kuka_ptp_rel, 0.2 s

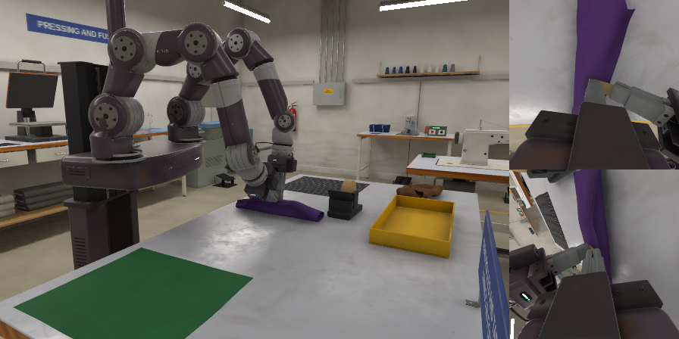R joints -10 19 55 93 103 46 -74, 405 29 924, 18 75 -64, -16 -62 -77, 2. L joints -12 31 22 103 23 27 -23, 413 72 916, -5 -17 -98, -24 -95 18, 0. Torso joints 741. Base. Camera 622 -949 1195, -26 95 -19, 96 27 0

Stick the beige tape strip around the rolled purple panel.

R: GRIP(0.0)
